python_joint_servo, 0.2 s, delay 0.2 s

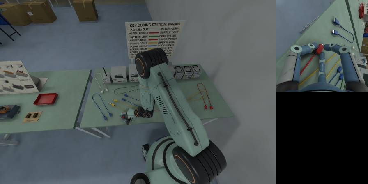R joints -16 55 135 131 59 -137, 312 268 22, 20 74 -64, 92 8 38, 20, tips 0 -20 145, 12 7 143, -18 11 146. Torso joints 307. Base. Head -11 56. Camera 39 196 767, 54 -11 -83, -19 -98 0
arm.servo_j([-0.275, 0.968, 2.362, 2.289, 1.021, -2.389])
arm.gripper.move(0.020)
arm.move_thumb(0.000, -0.020, 0.145)
arm.move_index(0.012, 0.007, 0.143)
arm.move_middle(-0.018, 0.011, 0.146)
torso.move(0.307)
base.move(0.000, 0.000, 0.000)
head.move(-0.196, 0.983)

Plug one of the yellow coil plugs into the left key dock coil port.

arm.servo_j([-0.260, 0.925, 2.387, 2.267, 1.008, -2.376])
arm.gripper.move(0.028)
arm.move_thumb(0.000, -0.022, 0.146)
arm.move_index(0.019, 0.011, 0.146)
arm.move_middle(-0.019, 0.011, 0.147)
